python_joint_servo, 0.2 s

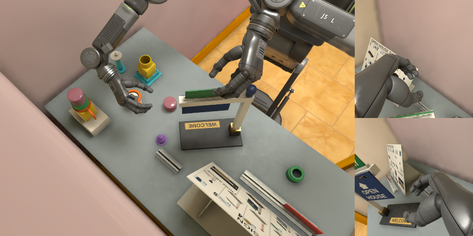R joints 89 32 -139 34 -155 -84 -41, 552 -234 1037, -51 75 -42, 83 56 -1, 45, tips 15 17 125, 23 77 125, 6 76 125, -10 41 66, -22 39 60. L joints 114 17 -87 103 59 -95 147, 515 -23 1284, 53 -47 -71, -66 -75 -1, 34, tips 15 -23 124, 24 -72 125, 7 -71 125, -10 -41 66, -21 -39 60. Torso joints 370. Base. Camera 852 111 1826, -34 -26 -90, -59 81 0
right.servo_j([1.550, 0.560, -2.431, 0.586, -2.709, -1.469, -0.719])
right.gripper.move(0.045)
right.move_thumb(0.015, 0.017, 0.125)
right.move_index(0.023, 0.077, 0.125)
right.move_middle(0.006, 0.076, 0.125)
right.move_ring(-0.010, 0.041, 0.066)
right.move_little(-0.022, 0.039, 0.060)
left.servo_j([1.994, 0.293, -1.522, 1.799, 1.025, -1.656, 2.567])
left.gripper.move(0.034)
left.move_thumb(0.015, -0.023, 0.124)
left.move_index(0.024, -0.072, 0.125)
left.move_middle(0.007, -0.071, 0.125)
left.move_ring(-0.010, -0.041, 0.066)
left.move_little(-0.021, -0.039, 0.060)
torso.move(0.370)
base.move(0.000, 0.000, 0.000)

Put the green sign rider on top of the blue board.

finish()
